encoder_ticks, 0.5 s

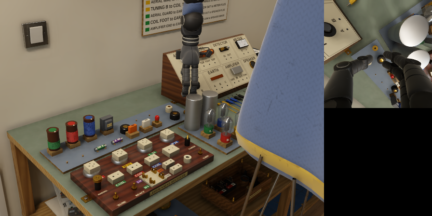R joints 103 42 -129 110 -58 0 10, 690 -285 121, -2 1 -100, -81 59 2, 26, tips 0 -25 176, 15 23 178, -15 23 178. Torso joints 850. Base. Camera -165 665 670, 65 -62 -44, -68 -73 4
3219,2529,575,3295,1388,2048,2160,26,0,-25,176,15,23,178,-15,23,178,850,0,0,2048

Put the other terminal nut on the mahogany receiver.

3165,2543,598,3264,1389,2015,2107,26,0,-25,177,15,24,178,-15,23,178,848,0,0,2048
